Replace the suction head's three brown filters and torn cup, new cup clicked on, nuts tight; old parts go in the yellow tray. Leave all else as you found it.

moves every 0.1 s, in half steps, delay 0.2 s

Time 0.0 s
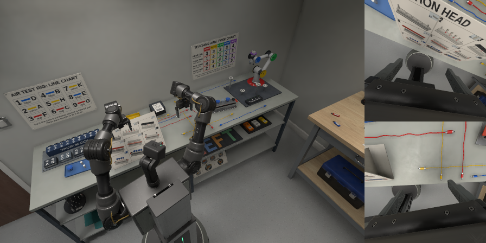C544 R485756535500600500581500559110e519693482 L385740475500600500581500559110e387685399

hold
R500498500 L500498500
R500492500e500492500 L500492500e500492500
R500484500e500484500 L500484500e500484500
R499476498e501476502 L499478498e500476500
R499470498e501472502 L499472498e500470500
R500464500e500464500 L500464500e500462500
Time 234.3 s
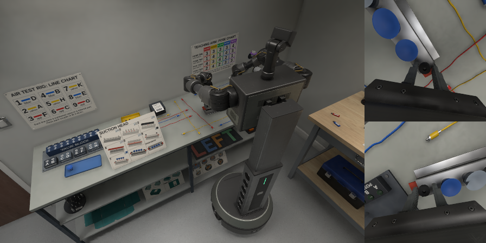C544 R592796619500600497405499470034e638688604 L531796601500600501459501409034e499705555

R500500500500382500500e493502499 L500498500500382500500
R500500500500384500500e496502499 L500500497500384500500e503500503
R500498500500384500500e494500500 L500500500500382500500
R501500501500382500500e497496500 L500500500500382500500e503498503
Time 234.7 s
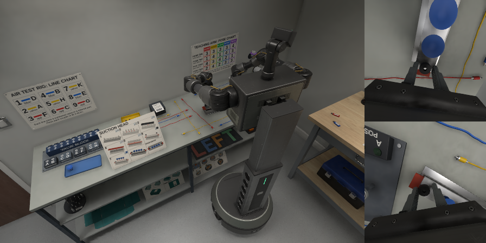C544 R593797619502600498458499409034e637688604 L532796601500600501540501408034e499705555

R501500501500380500500e500498500 L500500500499382499500e503494503
R500500500500380500500e503500500 L500498500500382500500e501496501
R500498500500382500500e500496500 L501498499500382500500e501498501
R500500500500390500500 L501500499500390500500
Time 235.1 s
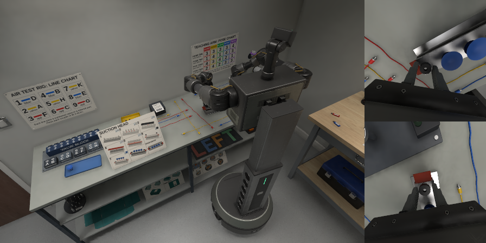C544 R593797619503600501539499408034e636688604 L531796601500600500594500467034e499705556

R499498501500430500500 L500500500500428500500
R500500500500470500500
R500500500
R500500500500500500488 L500500500500500500487
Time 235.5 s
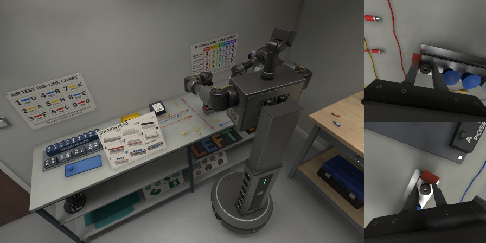C544 R593796619502600502585499448034e636686604 L532796601499600500596501529034e500706556

hold
hold
hold
hold
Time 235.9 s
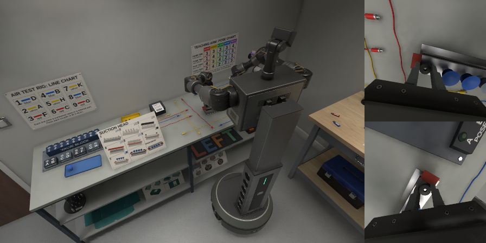C544 R593797619502600502586499449027e636686604 L532796601499600500595501530027e500706556

hold
R499500501500546500500 L500498500500546500500
R500500500500594500500 L500498500500592500500
R499500499500618500500 L500498500500616500500e501468511
R499500499500618500500 L500498500500618500500
R500500497500618500500 L500498500500618500500
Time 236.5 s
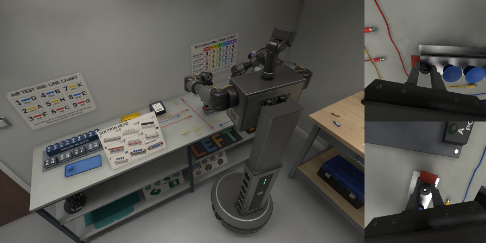C544 R593797619503600501567499425026e637688604 L532796601499600500600501500027e500705556

R500500497501618501500 L500498500500616500500
R498500496501618501500 L500498500500618500500
R498500496499618501500 L500498500500618500500e509468511
R498500496499616501500 L501498499500618500500
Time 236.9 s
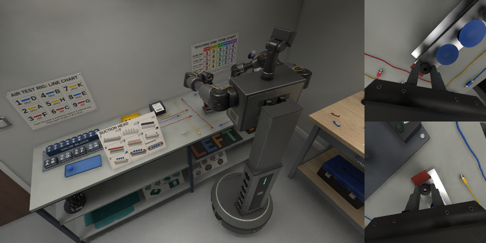C544 R593797619503600499489499401026e640695604 L532796601500600500567500426027e500699558

R498500493499618501500 L501498499500618500500
R498500493499618501500 L501498499500618500500
R497500495499618501500 L501498499500618500500e516470512
R495500493499618501500 L501498499500618500500e513480509
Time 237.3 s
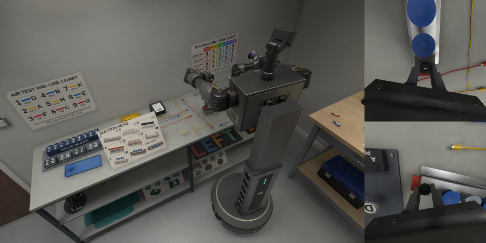C544 R593797620501600498419500441026e643701604 L532797601500600500490500400027e502693560

R495500493499618501500e510512498 L501498499500618500500e506490502
R495500493499616501500e508506500 L501498499500616500500e501496501
R494500495499618501500e506502500 L500498497500620500500e500496503
R494500495499618501500e507510498 L500498497500620500500e500500500
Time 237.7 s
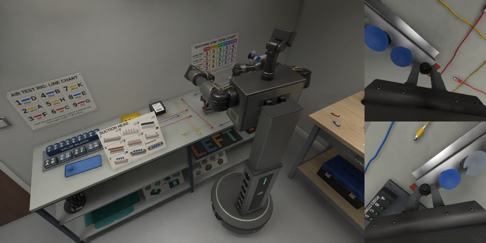C544 R593797620499600498402499520026e646705603 L532797602500600500420500440027e504689561

R494500495499618501500e504504498 L500498497500618500500e499500501
R493500496501618501500e501498501 L500498497500616500500e501500501
R493500496501616501500e500500500 L500498497500616500500e501498501
R494500498500616503500e500500500 L500498497500616500500e499498501
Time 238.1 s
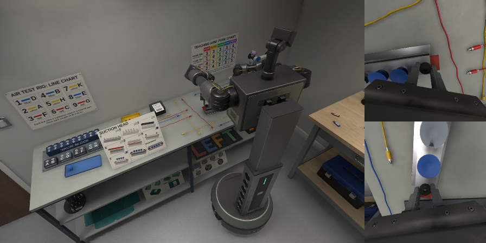C544 R593797620498600499449500586026e648706603 L532797602500600500402500520027e504688561

R497500497499618501500e497496500 L500498497500618500500e499498501
R497500497499618501500e494498500 L500498497500618500500e500498503
R497500497500618500500e492496500 L500498497500620500500e501500501
R497500497500618500500e493500499 L499498499500618500500e500502500
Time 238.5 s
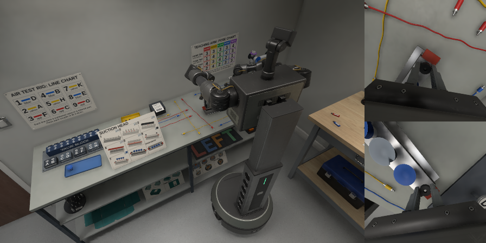C544 R593797619498600502529499596025e648705603 L532797602500600500448500585027e505688561

R497500497501612501515e492498500 L499498499500610500515
R497500497501572501509 L499498499500572500508
hold
R500500500500504500500
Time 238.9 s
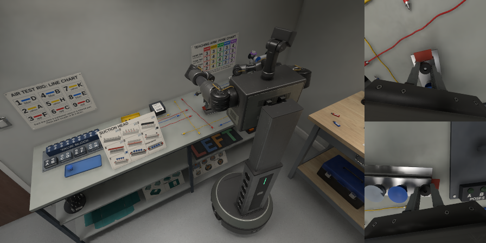C544 R593797620500600503590499544025e647705603 L532797601500600500526500597028e505688561

hold
R500500500
hold
hold
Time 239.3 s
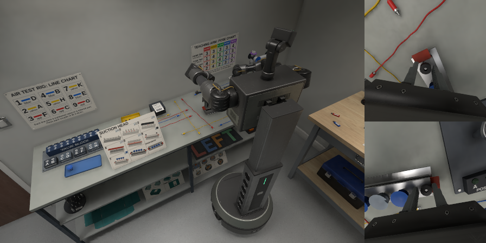C544 R592797619500600503594499533034e646705603 L532796601500600500539500592035e505687562

R500500500500454500500 L499500499500454500500
R499500499500408500500 L500500500500408500500
R500500500500384500500e496472507 L500500500500384500500
R499500499500382500500 L500500500500382500500
R499498499500382500500 L499500499500382500500
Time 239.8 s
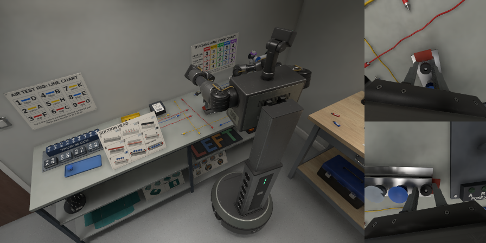C544 R592797619499600503580499560034e647704603 L532796601500600500509500600035e504689561

R500500497500382500500e489470506 L500502497500382500500
R501498499500382500500 L500500500500382500500
R501500499500382500500 L500500500500384500500
R499498499500382500500 L500500500500384500500
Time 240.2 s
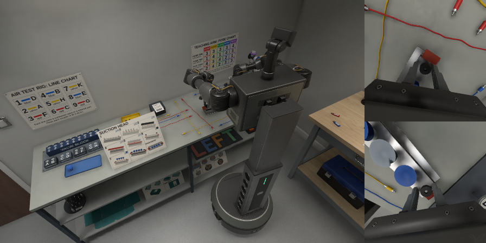C544 R592797619497600501510499599034e645697605 L532797601500600500432500574035e501695559

R500498500500384500500e475470501 L500500500500384500500
R501500499500384500500 L500500500500382500500
R501500499500384500500 L501500499500382500500
R501500499500384500500e483488498 L500500500500382500500
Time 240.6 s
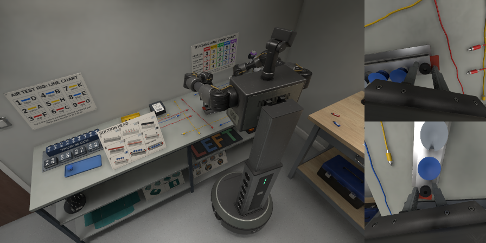C544 R592797619497600499433499574034e642692605 L532797601501600500400501500035e499701557

R500498500500382500500e489496498 L500500500500382500500e501508499
R503500500500382500500e494502498 L500500500500382500500e501498501
R501500499500380500500e493502499 L501498501500382500500e503496503
R501500499500382500500e491500498 L501500499500382500500e501498501
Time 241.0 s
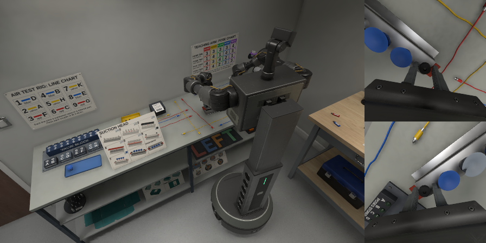C544 R592797619499600497400499502034e638688605 L531797601500600501433501426035e499706555

R500500500500382500500e491498498 L501500499500382500500e503498503
R500498500500382500500e496500499 L500500500500384500500e503502500
R500500500500382500500e497502500 L500500500500382500500e501500499
R501500501500382500500e497498500 L500500500500382500500e503502500
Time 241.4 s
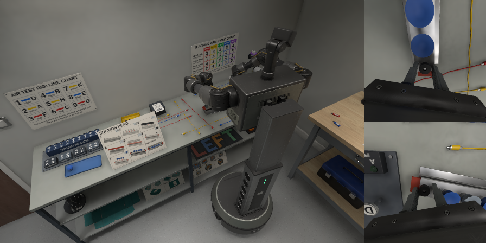C544 R593797619502600497432499427034e637688604 L532797601500600501509501400035e499705556

R501500501500382500500e497498500 L500500500500382500500e501498501
R501498501500382500500e500498500 L501500499500382500500e501498501
R500500500500382500500e503500500 L501498499500382500500e501496501
R499500501500382500500e500494500 L500498500500382500500e501496501
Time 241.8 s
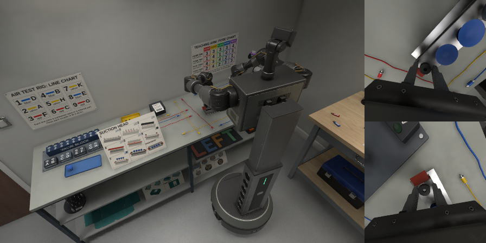C544 R593797619503600499509499400034e636688604 L532797601499600500580501440035e500705556

R499500501500390500500 L500500500500390500500
R500498500500428500500 L500500500500428500500
hold
hold
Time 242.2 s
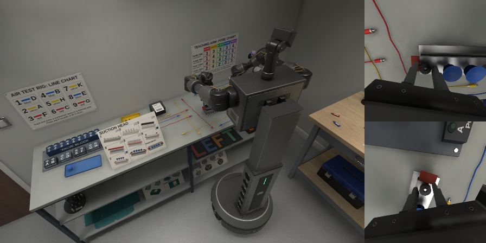C544 R593797619503600502578499438034e636687604 L532797601499600500599501516035e500705556

R500500500500500500488 L500500500500500500487
hold
hold
hold
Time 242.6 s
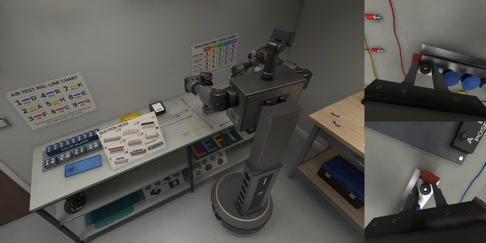C544 R593797619502600502586499449033e635686604 L532797601499600500595501530031e500706556

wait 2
R499500501500544500492 L499500499500544500492
R500500500500586500500 L500500500500586500500e499480504
R500500500500608500500 L500500500500608500500
R500500500500610500500 L500500500500608500500
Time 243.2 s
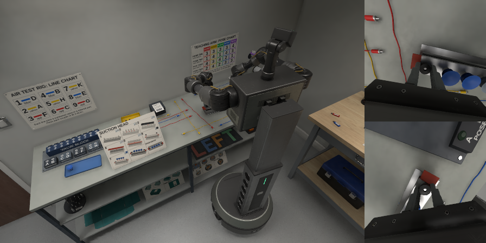C544 R593797619503600502580499441026e636686604 L532797601499600500598501520026e500706556

R499500499500610500500 L500500500500610500504e502470510
R500500497500608500500 L500500500500608500500
R500500497500610500500 L500500500500608500500
R498500496500610500500 L500500500500610500500
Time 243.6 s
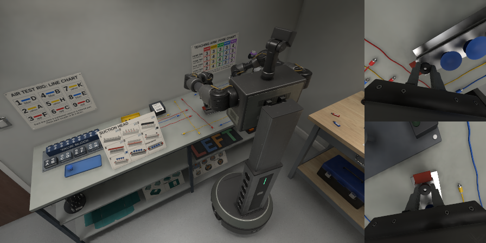C544 R593797619503600500517499401026e638692604 L532797601499600500585501447025e500701557

R500500494500610500500 L500500500500610500500
R500500494500610500500 L501500499500610500500e510470509
R498500493500610500500 L501500499500610500500
R498500493499610501500 L501500499500610500500
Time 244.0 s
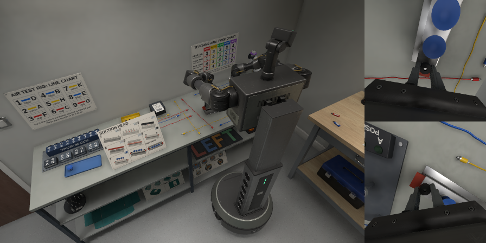C544 R593797620502600498443500418026e641698604 L532797601500600501524501403025e501696559

R497500492499608501500 L501500499500608500500
R495500493499608501500 L501500499500608500500
R495500493499608501500e510512498 L501500499500610500500e506492502
R495500493499604501500e508506500 L501500499500606500500
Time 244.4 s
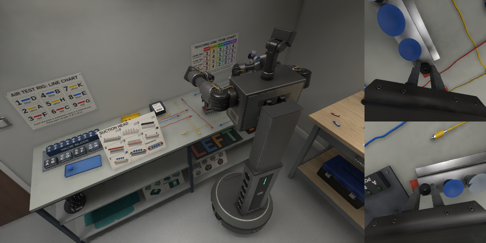C544 R593797620500600497402500481026e645703603 L532797602500600500449500414025e503690561

R494500492499582501500 L500500497500582500500e503500503
R493500493499556501500 L500500497500556500500
R493500493499542501500e501502499 L500500497500542500500e494508498
R493500493499538501500e499494501 L500500497500538500500
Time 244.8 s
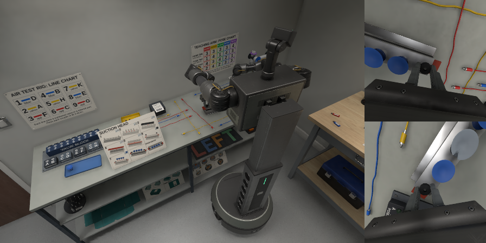C544 R593797620499600498413500549026e647706603 L532797602500600500406500467025e505688561

R493500493499538501500e503498500 L500500497500538500500
R493500493500536503500e500504500 L500500497500538500500e499500501
R493500493500536503500 L500500497500538500500
R491500495501536501500 L500500497500534500500e499504499
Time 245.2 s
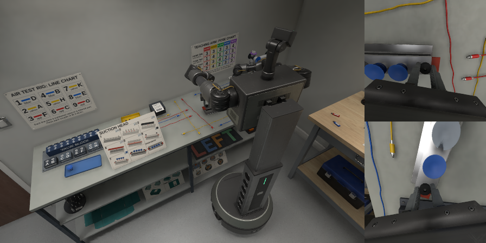C544 R593797620498600499431500572026e648706603 L532797602500600500400500496025e505688561

R491500495501524501500 L500500497500522500500
hold
hold
R491500495500516503500e499496501 L500500497500514500500
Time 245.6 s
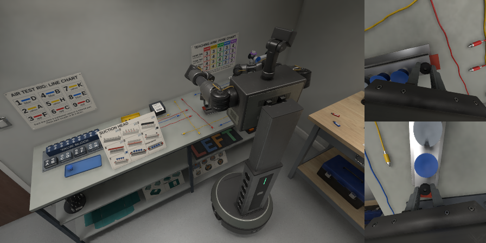C544 R593797620498600500449499586026e648707603 L532797602500600500402500519025e504688561

R491500495500530503500e499494501 L500500497500530500500e500500500
R491500495500538503500e499498501 L500500497500538500500
R491500495500538503500 L500500497500538500500e499502499
R493500496500540503500 L500498497500538500500
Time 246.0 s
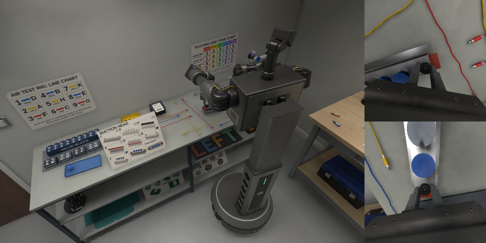C544 R593797620498600500458499591026e648706603 L532797602500600500404500529025e505688561

R493500496499540501500e499496501 L500498497500538500500e500502497
R494500498499540501500e499494501 L500498497500538500500
R496500499500538500500 L500498497500538500500e497500497
R499500499501540501500 L500498497500538500500
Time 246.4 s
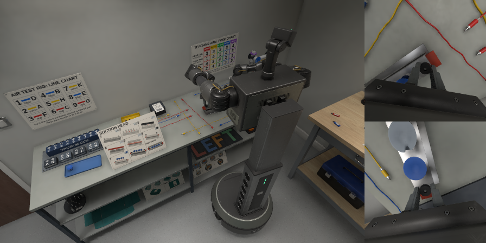C544 R593797619498600500484499599027e648706603 L532797602500600500416500554025e505688561

R500500497501540501500e503502500 L500498497500538500500e499502499
R501500499500538500500e501494501 L500498497500538500500
R500500497500536500500 L500498497500536500500e497500497
R500500497500528500500 L500498497500530500500
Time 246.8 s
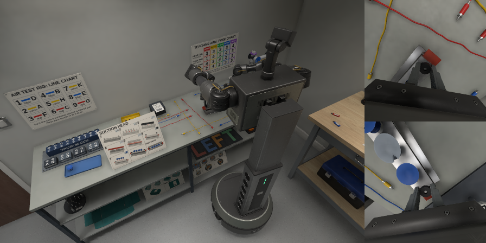C544 R592797620497600502511499599026e648706603 L532797602500600500433500574025e505688561

R501500496500520500500 L499498499500520500500
R501500496500516500500 L500498497500516500500
R501500496500516500500 L499498499500514500500
R501500496500516500500e500496503 L499498499500514500500
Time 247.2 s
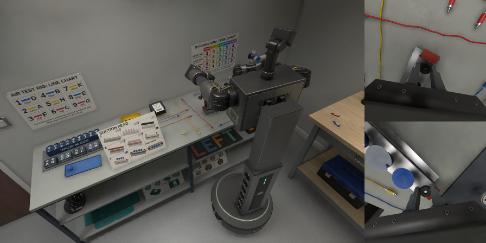C544 R592797620498600502530499595025e648706603 L532797601500600500449500586025e505688561

R501500496500514500500 L499498499500514500500e499506501
R501500496499514499500 L500498497500514500500
R501500496499516499500e497494500 L500498497500514500500
R501500496499516501500 L500498497500516500500e497502497
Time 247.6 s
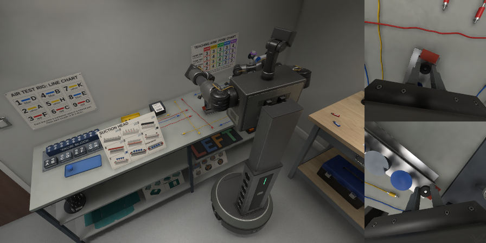C544 R592797620498600503539499592025e648705603 L532797601500600500457500590025e505688561

R500498497500494500500e503504500 L501498499500496500500e501504499
Re501506499 Le500498500
hold
hold
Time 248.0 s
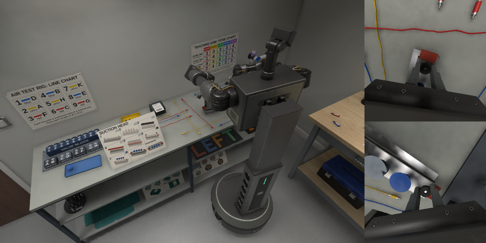C544 R592797620498600502544499590025e648705603 L532797601500600500462500593025e504689561

hold
R500498497500512500500
R500498497500528500500e497496500
R501498499500540500500
R500498497500492500500e500502500 L501498499500500500500
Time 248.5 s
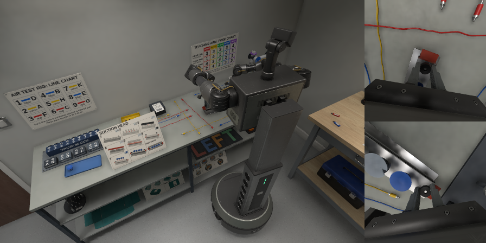C544 R592797620498600502543499590025e648706603 L532797601500600500460500592025e505688561

hold
hold
hold
hold
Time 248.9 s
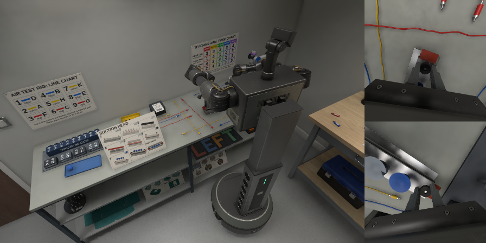C544 R592797620498600502546499589025e648706603 L532797601500600500460500592025e505688561

R499498499500498500515 L501498499500500500514
R499498499500498500510 L501498499500500500510
hold
hold
R503500500
